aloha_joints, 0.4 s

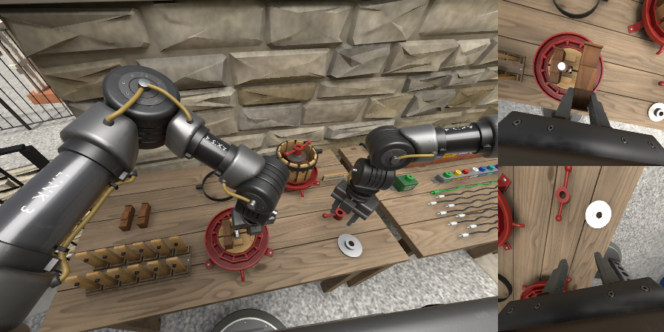R joints 101 53 -124 125 -65 -8 -145, 399 -352 211, 0 1 -100, -83 -56 0, 50. L joints 101 -16 -115 109 -70 -11 38, 398 -48 225, 26 2 -97, 7 -100 -1, 27. Torso joints 879. Base. Camera 128 -13 776, 68 -8 -73, -12 -99 0
[1.754, -0.288, -2.005, 1.902, -1.219, -0.187, 0.662, 0.25, 1.771, 0.918, -2.170, 2.183, -1.135, -0.138, -2.536, 0.45, 0.879, 0.000, 0.000, 0.000]

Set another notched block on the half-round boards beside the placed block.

[1.587, -0.305, -2.105, 1.788, -1.185, -0.316, 0.586, 0.14, 1.778, 0.921, -2.169, 2.187, -1.138, -0.132, -2.534, 0.45, 0.877, 0.000, 0.000, 0.000]
